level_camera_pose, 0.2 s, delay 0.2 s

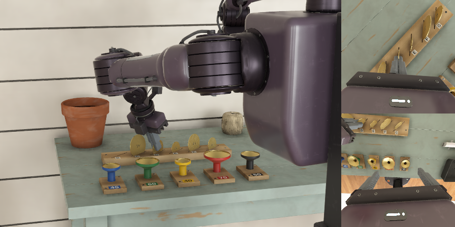R 172 310 1539, 0 100 0, 92 0 38, 110. L -43 499 1633, 26 90 35, 79 0 -61, 0. Camera 544, 0 24 97, 100 0 0
R543577635500600500592500538110 L489625658526590535579500439000

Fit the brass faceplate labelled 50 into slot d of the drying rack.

R543578635 L489625658526590535579500439020
